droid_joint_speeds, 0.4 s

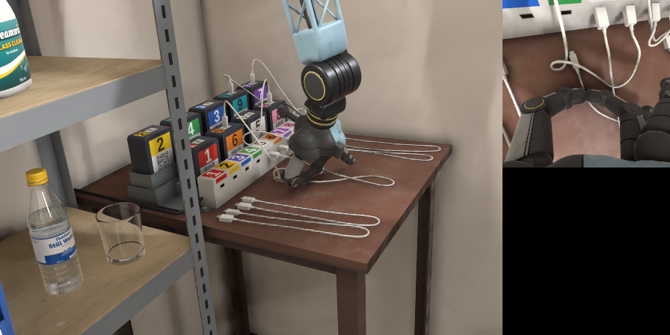R joints 8 76 -4 116 20 -37 84, 582 -179 14, 34 -32 -89, -39 -90 17, 0, tips 0 -11 158, 30 124 157, 0 7 161, -30 118 163. Torso joints 820. Base. Camera 191 822 484, 43 -82 -37, -90 -43 -9

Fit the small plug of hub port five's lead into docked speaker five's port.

[0.04, 0.00, 0.02, 0.04, -0.08, -0.04, -0.01, 1.00, 0.000, 0.000, 0.000, 0.000, 0.000, 0.000, 0.000, 0.000, 0.000, 0.000, -0.002, 0.002, 0.000, 0.000, 0.000, 0.000]
